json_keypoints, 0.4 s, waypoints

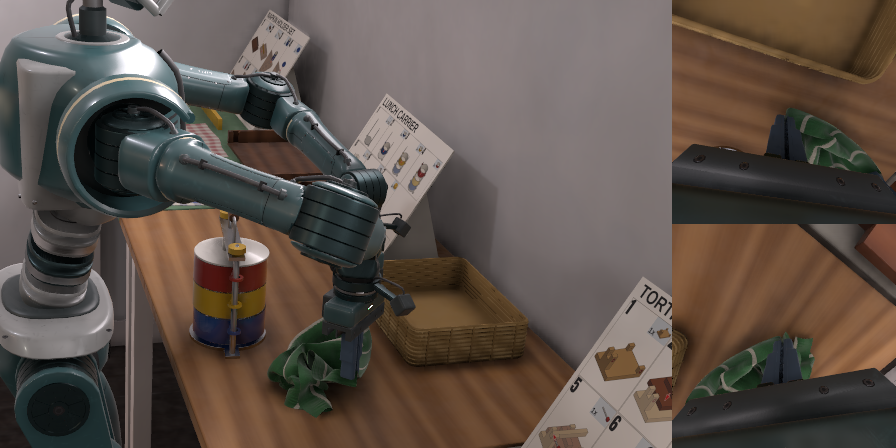R 370 -236 918, 1 -1 -100, -72 -69 -1, 2. L 439 -54 922, 0 -1 -100, 3 -100 1, 2. Base. Camera -156 -1522 1668, 33 88 -35, 94 -32 8
{"right": {"points": [368.1, -235.5, 1038.4, 377.4, -228.6, 918.5, 361.7, -243.7, 918.3]}, "left": {"points": [438.7, -53.1, 1041.6, 439.4, -64.9, 921.7, 438.8, -42.8, 921.6]}, "base": [0.0, 0.0, 0.000]}

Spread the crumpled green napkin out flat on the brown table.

{"right": {"points": [351.3, -198.8, 1108.6, 359.2, -191.0, 988.7, 347.3, -207.1, 988.5]}, "left": {"points": [409.8, -6.4, 1110.2, 410.1, -17.2, 990.2, 409.6, 5.0, 990.2]}, "base": [0.1, 0.0, 0.000]}
